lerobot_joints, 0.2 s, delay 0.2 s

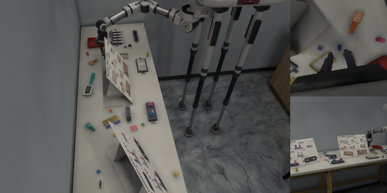R joints 41 97 -106 72 -77 77 -39, 858 -64 73, 0 3 -100, 92 -39 -1, 36. Torso joints 652. Base. Camera 706 1529 1271, -7 -67 -74, -100 9 1
{"j1.pos": 41.2, "j2.pos": 97.1, "j3.pos": -105.5, "j4.pos": 72.2, "j5.pos": -76.7, "j6.pos": 76.8, "j7.pos": -38.9, "grip.pos": 32, "t1.pos": 651.8, "forward.pos": 0.0, "left.pos": 0.0, "turn_left.pos": 0.0}

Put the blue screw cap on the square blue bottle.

{"j1.pos": 38.7, "j2.pos": 96.7, "j3.pos": -106.4, "j4.pos": 69.7, "j5.pos": -77.8, "j6.pos": 77.6, "j7.pos": -41.3, "grip.pos": 32, "t1.pos": 651.8, "forward.pos": -0.1, "left.pos": 0.1, "turn_left.pos": 0.0}
